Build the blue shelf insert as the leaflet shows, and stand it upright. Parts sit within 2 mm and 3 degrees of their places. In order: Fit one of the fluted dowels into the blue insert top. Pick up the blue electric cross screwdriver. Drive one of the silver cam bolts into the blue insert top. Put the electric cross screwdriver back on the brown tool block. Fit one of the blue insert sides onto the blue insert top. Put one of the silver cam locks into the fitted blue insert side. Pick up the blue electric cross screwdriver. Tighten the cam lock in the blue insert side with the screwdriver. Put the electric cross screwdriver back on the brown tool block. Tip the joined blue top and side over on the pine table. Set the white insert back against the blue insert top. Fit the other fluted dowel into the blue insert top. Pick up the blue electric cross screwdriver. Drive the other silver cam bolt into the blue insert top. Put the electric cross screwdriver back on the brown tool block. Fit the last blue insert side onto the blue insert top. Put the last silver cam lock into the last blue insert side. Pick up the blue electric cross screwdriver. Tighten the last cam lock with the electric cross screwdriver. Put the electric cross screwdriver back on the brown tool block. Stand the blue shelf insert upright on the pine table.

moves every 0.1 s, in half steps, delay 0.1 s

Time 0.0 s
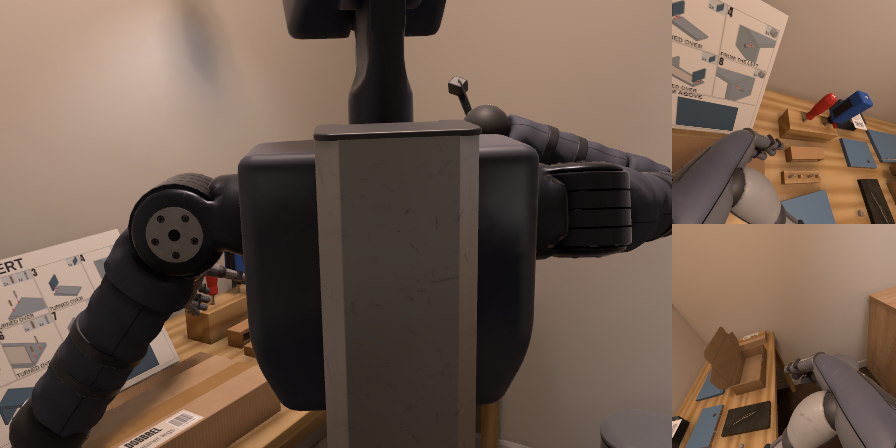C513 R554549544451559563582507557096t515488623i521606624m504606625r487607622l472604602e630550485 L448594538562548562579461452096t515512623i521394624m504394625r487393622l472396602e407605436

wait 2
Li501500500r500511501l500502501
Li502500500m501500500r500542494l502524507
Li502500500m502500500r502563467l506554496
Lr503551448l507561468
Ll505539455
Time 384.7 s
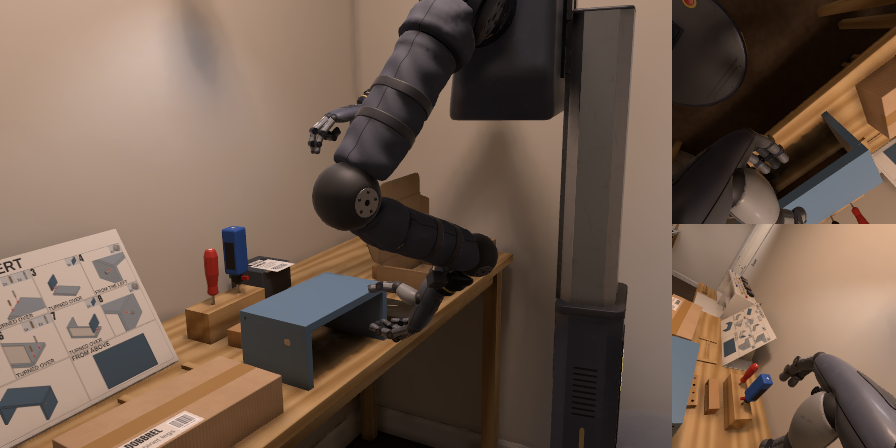C513 R500545628466593485416463462072t514503624i524590625m507591626r490540566l478539560e602478679 L517605533418509556495400508057t515489624i521418625m504418625r488417621l472416609e504540468

hold
hold
hold
hold
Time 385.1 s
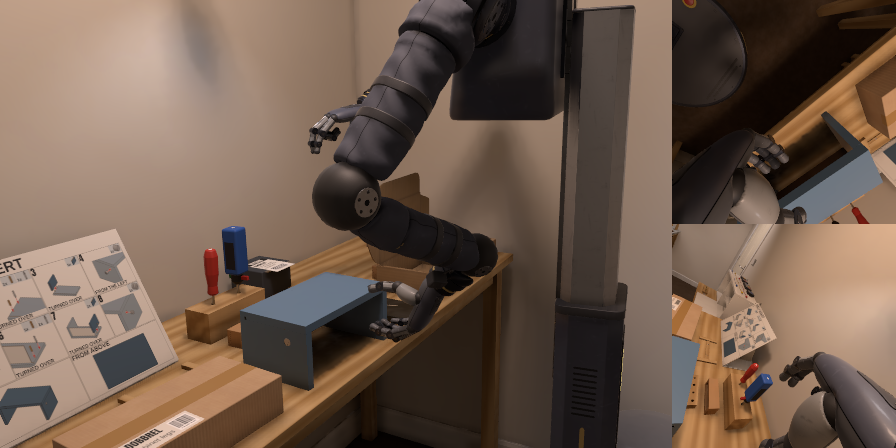C513 R500545628466593484416463462072t514503624i524590625m507591626r490540566l478539560e602478679 L517605533418509556495400508057t515489624i521418625m504418625r488417621l472416609e504540468

hold
hold
hold
hold
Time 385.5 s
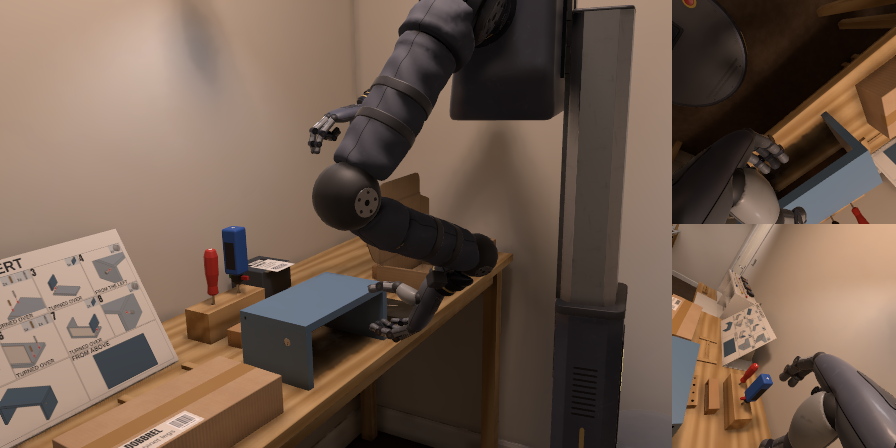C513 R500545628466593484416463462072t514503624i524590625m507591626r490540566l478539560e602478679 L517605533418509556495400508057t515489624i521418625m504418625r488417621l472416609e504540468

done
